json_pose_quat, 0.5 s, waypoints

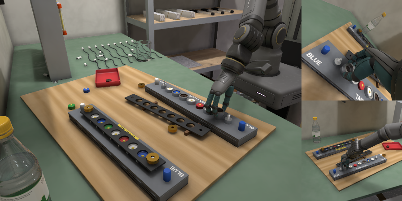R 487 216 63, 0 0 -100, 99 16 0, 27, tips 13 18 104, 18 57 105, 4 58 105. Base. Camera 912 654 411, -38 -80 -47, -90 44 -3
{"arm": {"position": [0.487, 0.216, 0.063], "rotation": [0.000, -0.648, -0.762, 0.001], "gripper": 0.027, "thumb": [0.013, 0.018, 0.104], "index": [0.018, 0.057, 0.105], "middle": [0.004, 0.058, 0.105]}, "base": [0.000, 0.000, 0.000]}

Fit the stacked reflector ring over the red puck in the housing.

{"arm": {"position": [0.489, 0.198, 0.076], "gripper": 0.012, "thumb": [0.013, 0.032, 0.101], "index": [0.017, 0.049, 0.103], "middle": [0.004, 0.053, 0.103]}}
